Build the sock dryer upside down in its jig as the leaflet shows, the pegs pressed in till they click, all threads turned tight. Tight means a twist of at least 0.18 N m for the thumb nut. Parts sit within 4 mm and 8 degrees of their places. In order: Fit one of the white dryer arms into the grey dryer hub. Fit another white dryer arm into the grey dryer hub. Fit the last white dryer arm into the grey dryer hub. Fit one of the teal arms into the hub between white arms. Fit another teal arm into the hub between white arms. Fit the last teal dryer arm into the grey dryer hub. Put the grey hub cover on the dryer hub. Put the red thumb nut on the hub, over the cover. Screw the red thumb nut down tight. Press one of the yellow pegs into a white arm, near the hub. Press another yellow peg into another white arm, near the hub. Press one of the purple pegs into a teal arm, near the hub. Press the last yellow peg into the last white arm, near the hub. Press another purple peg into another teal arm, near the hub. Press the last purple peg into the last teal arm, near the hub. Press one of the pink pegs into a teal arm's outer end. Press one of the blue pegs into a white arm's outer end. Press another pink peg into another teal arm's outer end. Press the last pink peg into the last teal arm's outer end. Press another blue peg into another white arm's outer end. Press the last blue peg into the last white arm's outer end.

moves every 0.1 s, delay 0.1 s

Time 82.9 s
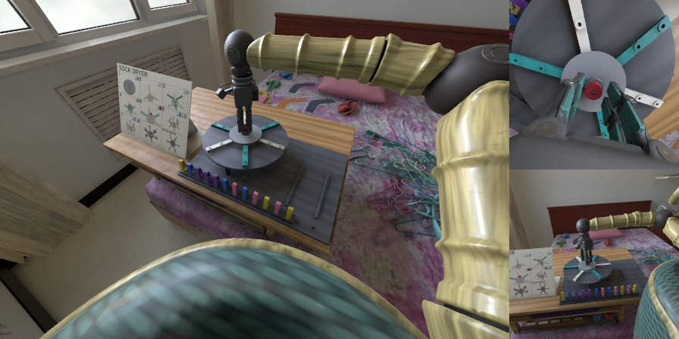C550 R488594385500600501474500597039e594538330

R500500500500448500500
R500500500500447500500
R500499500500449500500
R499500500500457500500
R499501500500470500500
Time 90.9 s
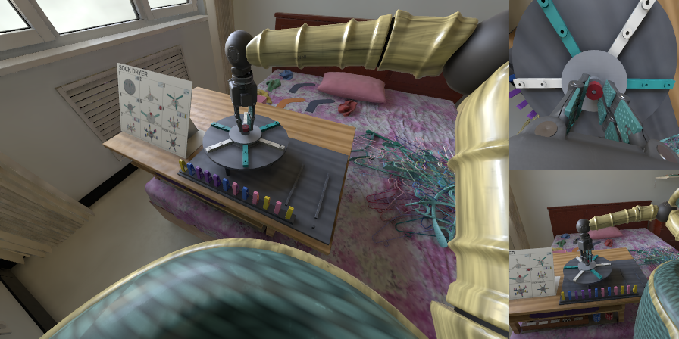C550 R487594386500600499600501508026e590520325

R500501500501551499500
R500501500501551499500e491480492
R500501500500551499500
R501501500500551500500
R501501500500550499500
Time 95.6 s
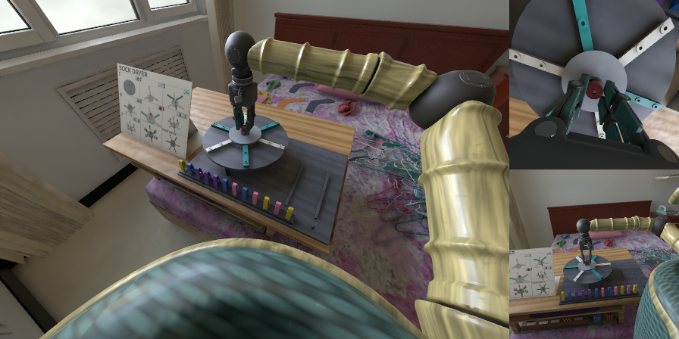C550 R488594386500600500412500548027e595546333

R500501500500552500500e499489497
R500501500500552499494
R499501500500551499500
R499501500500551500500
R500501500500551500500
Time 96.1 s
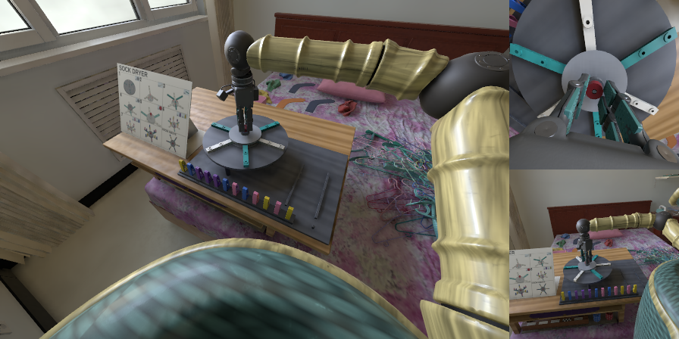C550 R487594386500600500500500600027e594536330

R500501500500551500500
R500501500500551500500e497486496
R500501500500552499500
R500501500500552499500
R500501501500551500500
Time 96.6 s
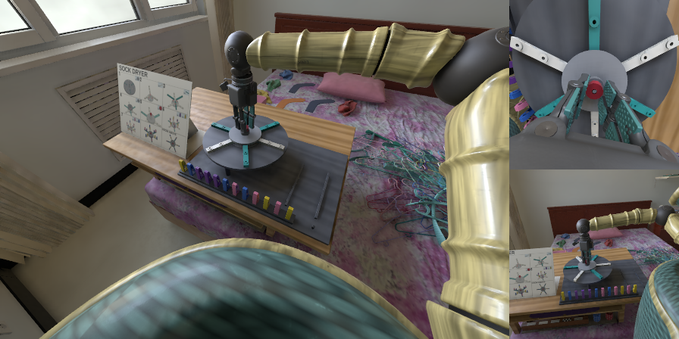C550 R487594385500600500577500564027e593529328

R500501501500551500500
R500501501500551499500
R500501500500551499500e493481493
R501502500501551499500
R501502501500551499500
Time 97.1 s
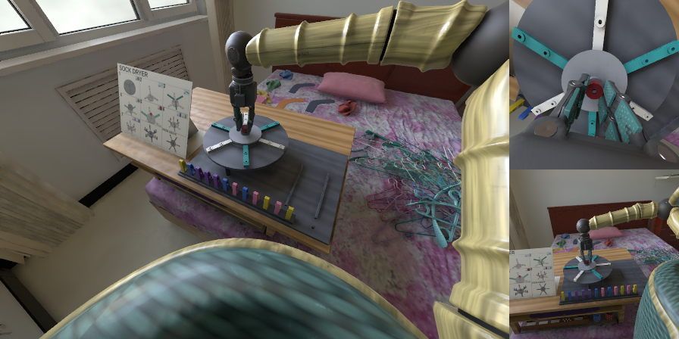C550 R487594385499600500593501463027e589517323

R501502501500552499500
R501502501500552499500
R501502500500551499500
R501502500500549499500
R501502500500542499500
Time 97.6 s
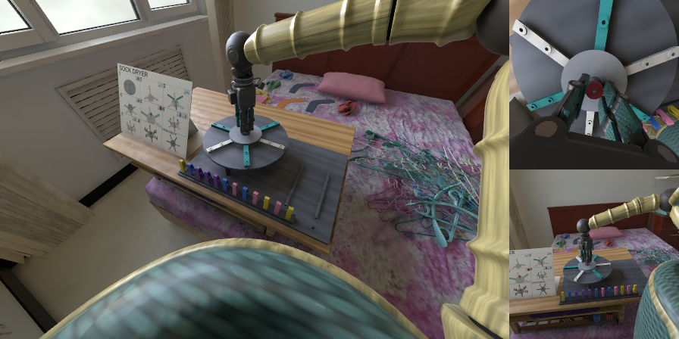C550 R487594386499600500531500405027e583506319

R501502500500532499500
R501502500500518499500
hold
hold
R500500500500500500500
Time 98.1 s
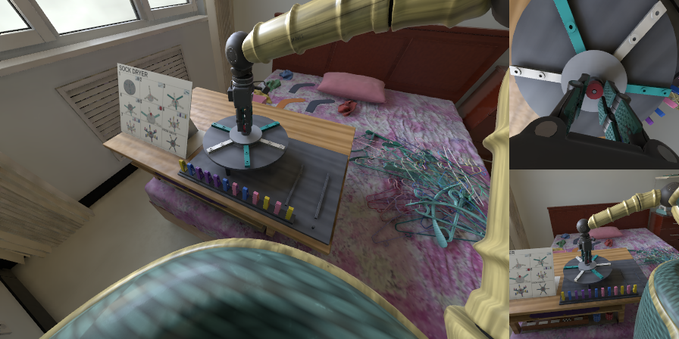C550 R487594385499600500491500400027e578499316

hold
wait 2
R500501500500487500512
R500501500500472500500
R500501500500460500500
R500501500500452500500
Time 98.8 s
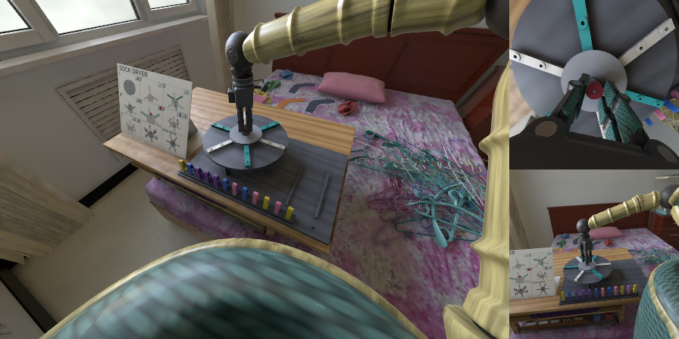C550 R487594385500600500527500404027e581504318

R500501501500448500500
R500501501499448500500
R500500500499448500500
R499500499500448501500
R499500499500448501500
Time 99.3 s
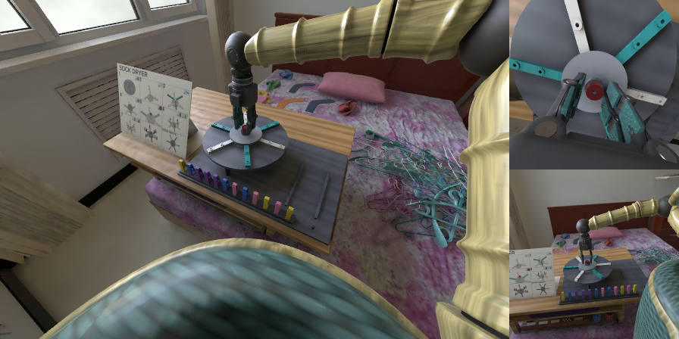C550 R488594386500600500595500469039e589517324

R500500500500448500500
R500500500500448500500
R499500500500448500500
R499500500500448500500
R500500500500448500500e506521507
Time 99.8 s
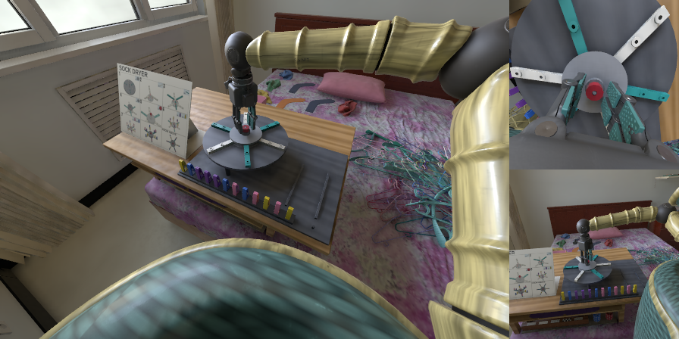C550 R487594386500600500578500563039e592528328

R500500500500449500500
R500500500500449500500
R500500500500448500500
R500500500500448500500
R500500500500449500500
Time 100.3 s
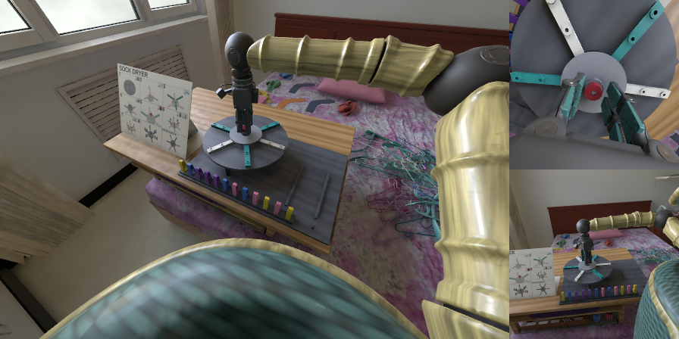C550 R488595386500600500491500600039e594537330

R499500500500449500500e501518505
R499500500500448500500
R500501500500448500500
R500499500500448500500
R500500499500449499500
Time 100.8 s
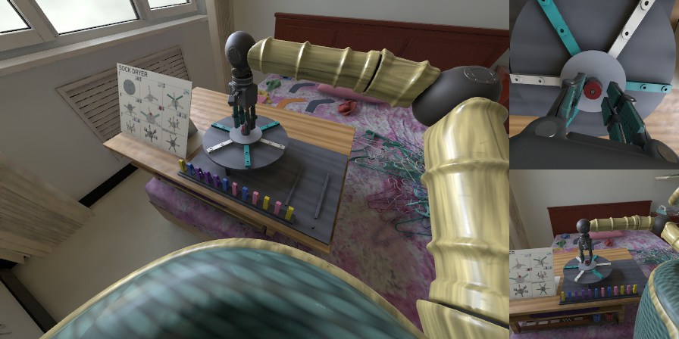C550 R488594386500600500412500548039e595545332

R499500500500457500500
R499500500500470500500
R500500500500495500500e500504501
R500500499500519500482e500499500
R500500499500537500500
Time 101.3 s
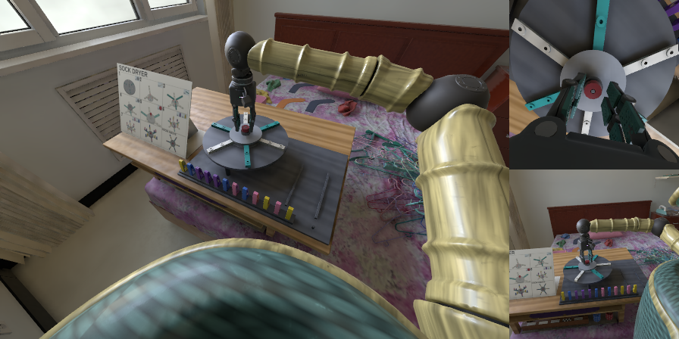C550 R487595386500600500402500519039e595548333

R500500500500548500500
R500500500500552500500
R500500500500552500500
R500500500500551500500e498488497
R500500500500552500500
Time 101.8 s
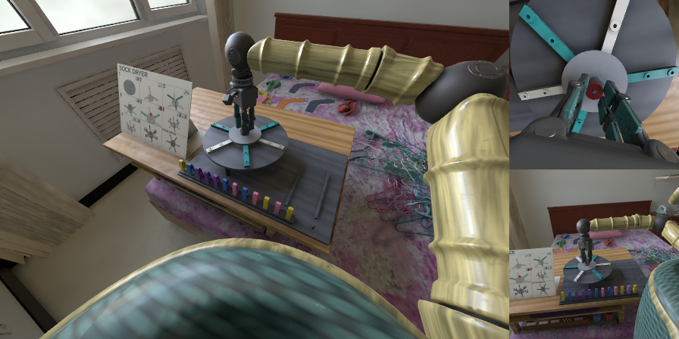C550 R487594386500600500458500591027e595541331

R500500500500552500500
R500500500500552499500
R500500500500552499500
R500500500500552500500e497486496
R500501500500551500500
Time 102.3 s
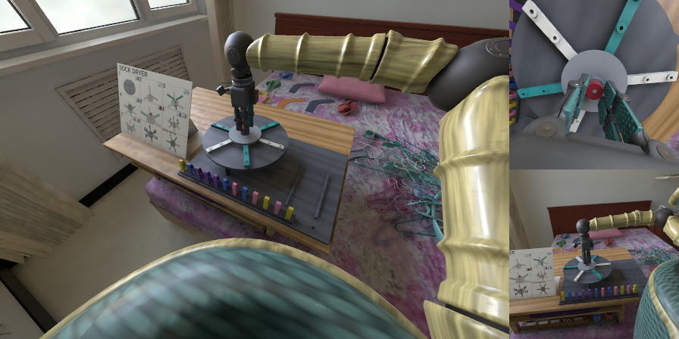C550 R487594386500600500553500585027e593532329

R500501500500551500500
R500501500500552500500
R500501500500552499500
R501501500500552499500
R501501500500552499500
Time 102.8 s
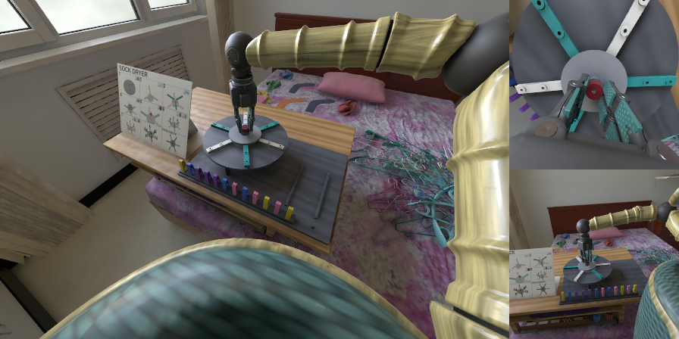C550 R487594386500600499600501503027e590521325

R501501500500552499500
R500501500500551499500e490480493
R500501500500552499500
R500501500500552499500
R501501500500552499500
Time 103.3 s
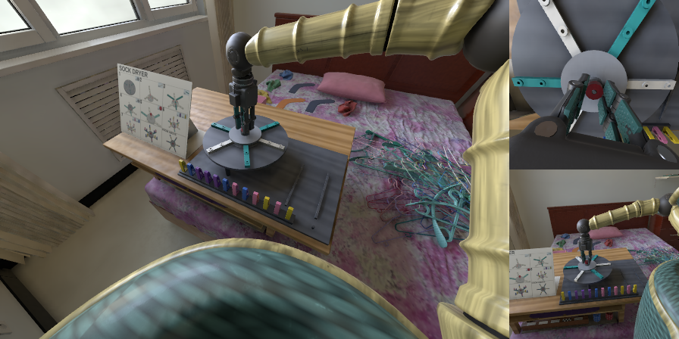C550 R487595386499600500566501425027e587513322

R501501500500550499500
R501501500500542499500
R500501500500532499500
R500501500500518499500
hold
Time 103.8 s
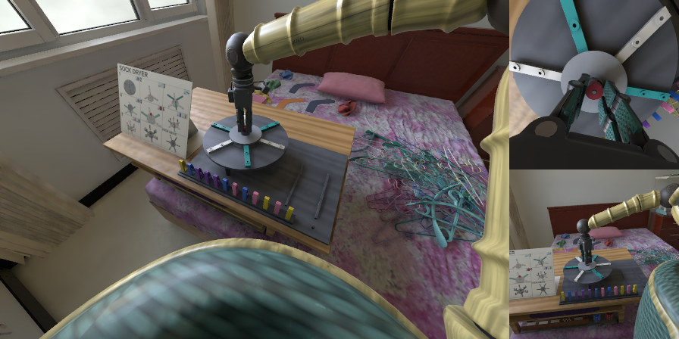C550 R487595386500600500494500400027e579500316

hold
R500501500500487500512
R500501500500473500500
R500501500500460500500
R500500500499451500500
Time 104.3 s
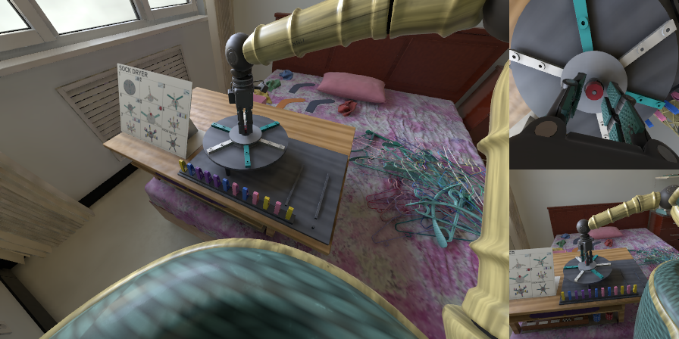C550 R487595385500600500529500404039e582505318

R499499500500448500500
R499500500500447501500e515527511
R500500500500447500500
R501500500500447500500
R499500500500447500500
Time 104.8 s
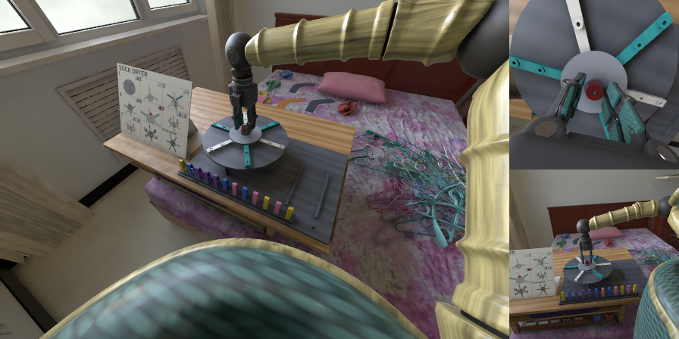C550 R488594386500600500593500463039e588516323

R499500500500448500500
R499500500500447500500
R500500500500447500500
R500500500500447500500
R500500500500448500500e506522507
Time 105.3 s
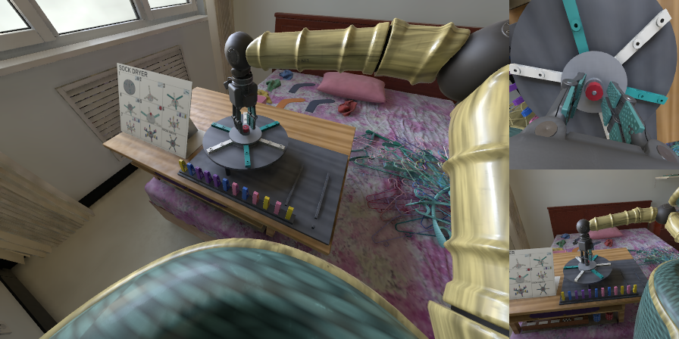C550 R487594386500600500581500558039e592527327

R500500500500447500500
R500501500500447500500
R499500499500448500500
R499499500500448500500
R500500500500448500500
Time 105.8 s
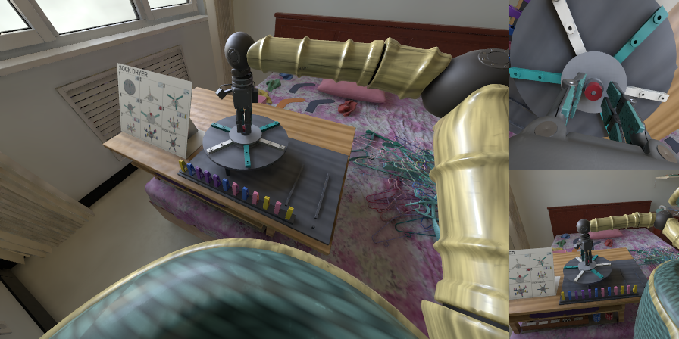C550 R487595386500600500485500599039e595539331

R500500500500449500500
R500500500500450499500e500516505
R499500500500450500500
R499501500500450500500
R500500500500450500500
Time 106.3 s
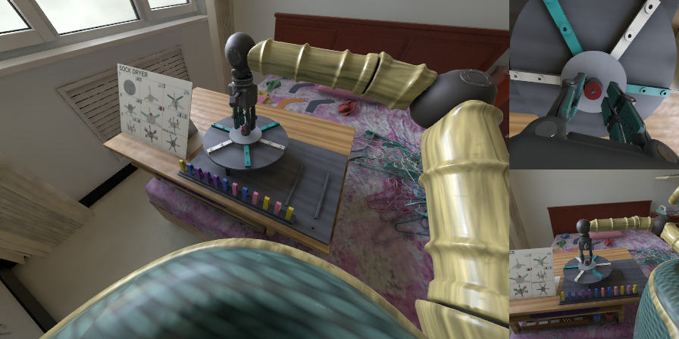C550 R487595386500600500415500553039e595546332

R500499499500456500500
R500500500500465500500
R500500500500487499500
R500500500500512499482
R499500500500533500500e500496499
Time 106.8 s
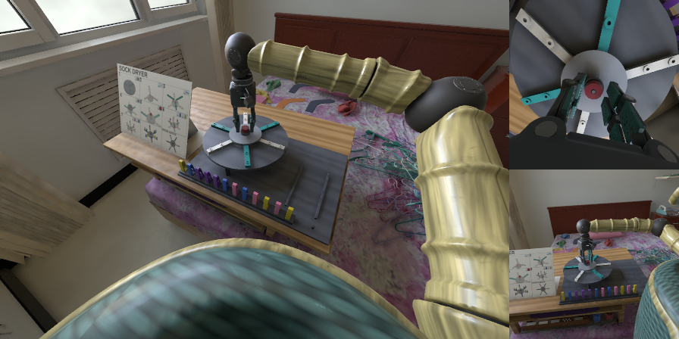C550 R487595386500600500400500501039e595549333

R500500500500545500500
R500500500500550500500
R500500500500551500500
R500500500500551500500
R500500500500551500500e499489497
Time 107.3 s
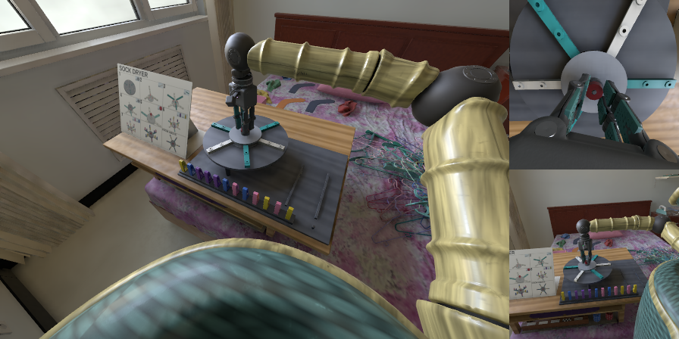C550 R487595386500600500444500583026e595542332

R500500500500551500500
R500500500500551499500
R500500500500551499500
R500500500500552500500
R500500500501551500500
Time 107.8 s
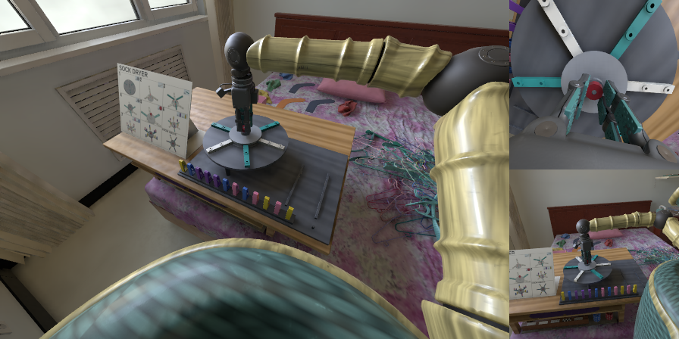C550 R487595386500600500528500596026e594536330

R500500500500551499500e497485495
R500500500500551499500
R500500500500551500500
R500500500501551500500
R500500500501551499500
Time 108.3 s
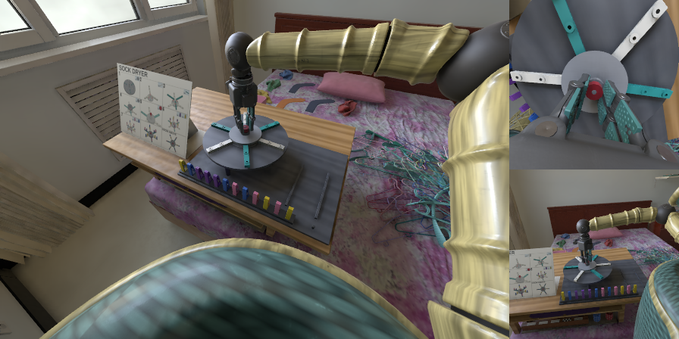C550 R487595386499600500598501522026e591525326

R500500500500545499500
R501500500500536499490
R501500500500529499500e496491497
R500501500500526500500
R500501500500525500500
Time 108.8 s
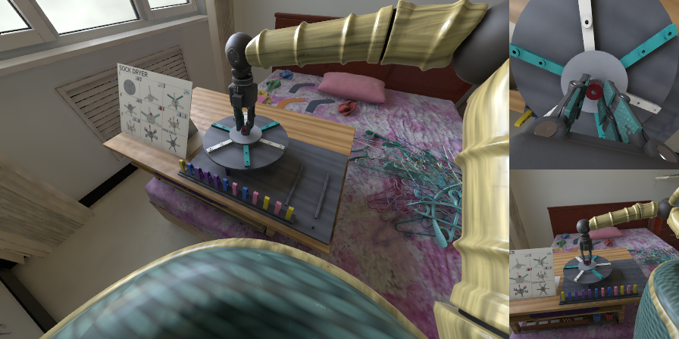C550 R487595386500600500592500460025e589518324

R500501500500524499500
R500501500500524499500
R500501500500525500500
R500501500500525500500
R500501500500524499500
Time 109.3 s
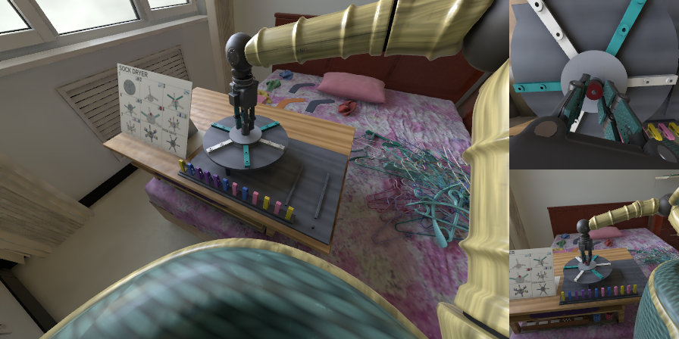C550 R487595386499600500560500420025e586511321

R500501500500524499500
R500501500500524500500
R500501500500524500500
R500501500500525499500
R500501500500525499500
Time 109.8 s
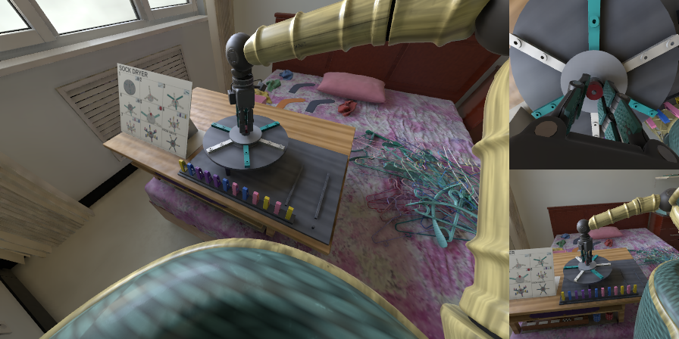C550 R487595386499600500523500403025e583506319

R500501500500524500500
R501501500500517500500
hold
hold
R500500500500500500500
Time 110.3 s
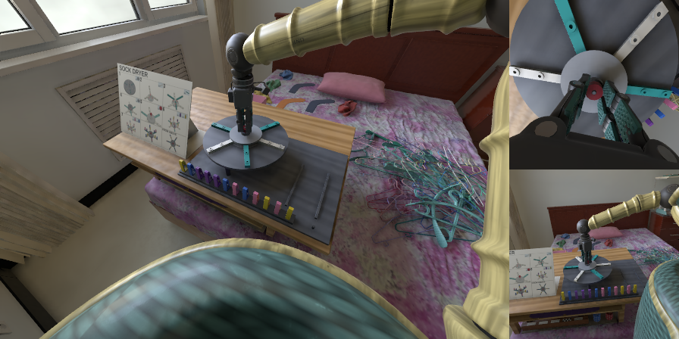C550 R487595385499600500493500400025e580502317

hold
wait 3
R500500500500487500514
R500501500500473500500
R500501500500463500500
R500500501500457500500
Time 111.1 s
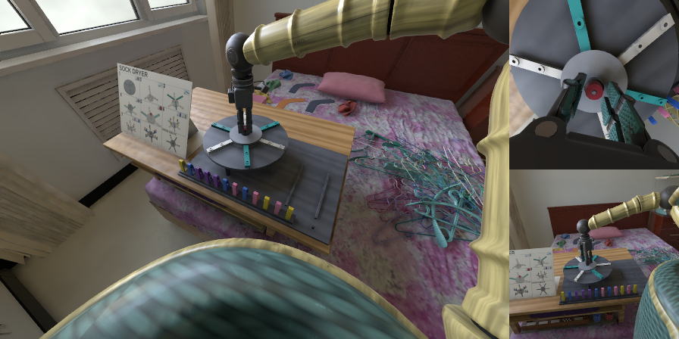C550 R487595385500600500519500402039e583506319

R500500500500455500500
R499500500500455500500
R499500500500454500500
R500500500500455500500
R500500500500461500500
